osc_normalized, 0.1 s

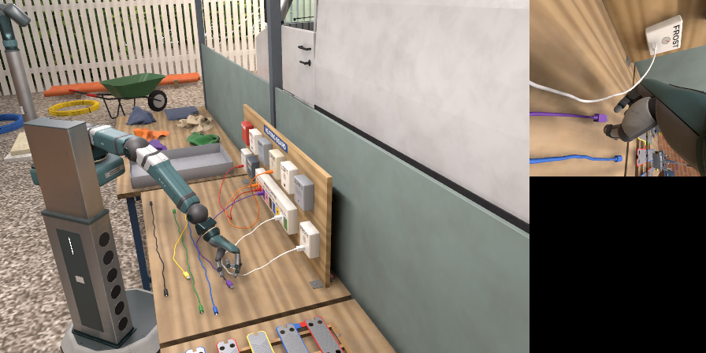R -162 -758 47, -46 -15 -87, 30 -96 0, 17, tips 15 24 124, 15 69 125, 6 44 74. Base. Camera -1245 -1406 964, 83 38 -40, 40 -92 -4

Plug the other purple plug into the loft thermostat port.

[0.000, 0.000, 0.000, 0.000, 0.000, 0.000, 0.64, 0.000, 0.000, 0.000, 0.000, 0.000, 0.000, 0.000, 0.000, 0.000, 0.000, 0.000, 0.000]
